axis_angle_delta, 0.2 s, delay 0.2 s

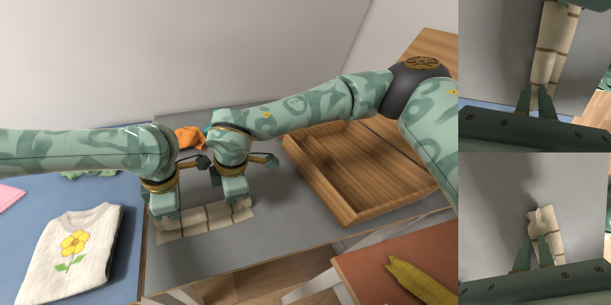R 432 -83 45, 0 0 -100, -100 2 0, 14. L 427 53 45, -1 0 -100, -100 1 1, 14. Base. Head -14 46. Camera 197 -20 455, 68 -17 -72, -25 -97 0

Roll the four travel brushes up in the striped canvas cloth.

right position: 0.1 0.0 -1.4; rotation: 0.22 -0.97 -0.10 0.2
left position: 0.1 0.1 -1.4; rotation: -0.41 -0.88 0.24 0.1
base: 0.0 0.0 0.0
head: 0.2 0.1
